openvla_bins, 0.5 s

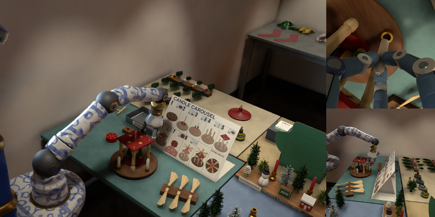R -68 159 1851, -22 90 38, 94 29 -15, 8, tips 0 -11 145, 9 5 145, -12 7 145. Base. Camera 1937, 9 -86 -51

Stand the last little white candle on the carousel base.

128 130 132 130 130 125 16 128 128 128 128 128 128 128 128 128 128 128 128
